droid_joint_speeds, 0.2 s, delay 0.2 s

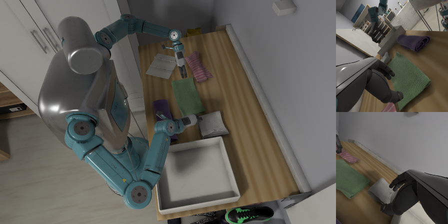R joints 65 46 -77 123 32 -56 69, 470 -68 932, 7 31 -95, 93 32 17, 51, tips 15 14 124, 21 79 125, 4 80 125. L joints 43 68 -49 93 114 -58 -77, 450 320 873, 12 -11 -99, -18 97 -13, 48, tips 15 -15 124, 21 -78 126, 4 -78 125. Torso joints 309. Base. Camera 458 -627 1915, -8 54 -84, 99 -1 -11

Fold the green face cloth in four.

[0.00, 0.00, 0.00, 0.01, 0.00, 0.00, 0.00, 0.48, 0.000, 0.000, 0.000, 0.000, 0.000, 0.000, 0.000, 0.000, 0.000, -0.05, -0.19, -0.05, -0.27, -0.02, -0.03, -0.08, 0.59, 0.000, -0.009, -0.005, 0.000, 0.008, -0.005, 0.000, 0.009, -0.005, 0.000, 0.000, 0.000, 0.00]
